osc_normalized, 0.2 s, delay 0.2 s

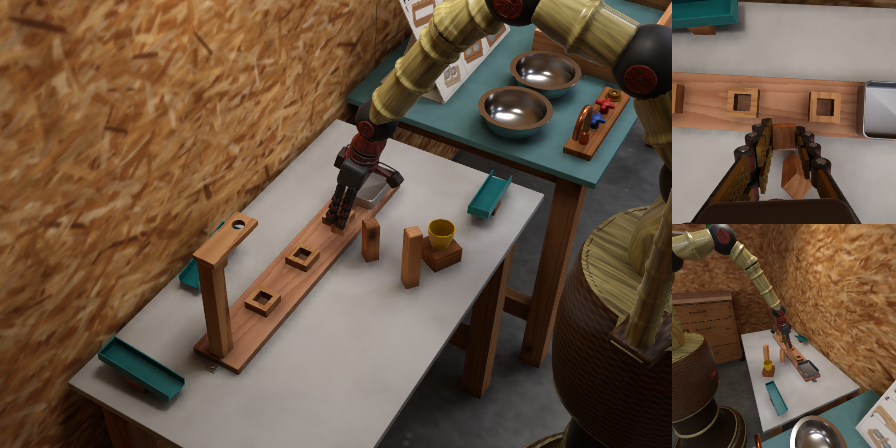R 659 221 101, 25 11 -96, 38 -92 -1, 29. Base. Camera -412 1194 1415, 55 -49 -68, -67 -74 0

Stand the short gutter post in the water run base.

[0.129, -0.113, -0.041, -0.003, 0.002, -0.041, 1.00, 0.000, 0.000, 0.000]
